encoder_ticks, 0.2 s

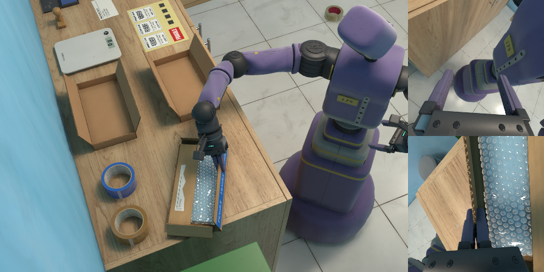R joints 106 67 -87 72 -67 73 -9, 476 -303 53, 36 42 -83, 28 -90 -33, 2. L joints 66 50 -19 123 -49 94 -17, 267 86 147, -30 -76 -58, -95 20 23, 68. Torso joints 187. Camera 1131 -20 1231, -51 -26 -82, -40 92 -4
3249,2810,1061,2872,1287,2876,1944,2,2795,2614,1826,3444,1496,3119,1852,68,187

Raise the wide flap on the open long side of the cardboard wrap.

3242,2788,1075,2783,1332,2912,1897,0,2794,2614,1826,3445,1496,3118,1852,68,188
